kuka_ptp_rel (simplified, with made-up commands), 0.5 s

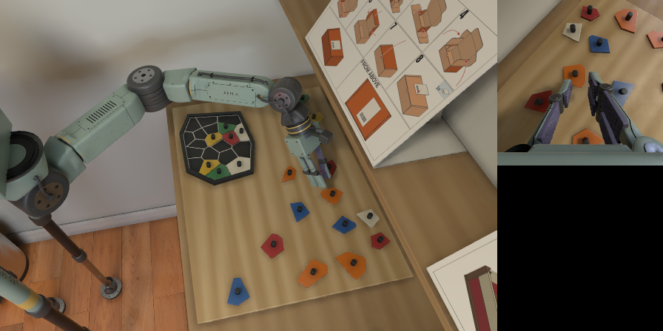R joints -40 94 82 77 -107 -66 -155, 898 -107 75, 28 -51 -81, -87 -50 1, 26. Torso joints 596. Base. Camera 542 -578 859, 19 58 -80, 95 -31 0

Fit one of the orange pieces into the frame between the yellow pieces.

PTP_REL {A1 2.80, A2 -0.82, A3 0.47, A4 -3.08, A5 1.16, A6 1.00, A7 -0.38}
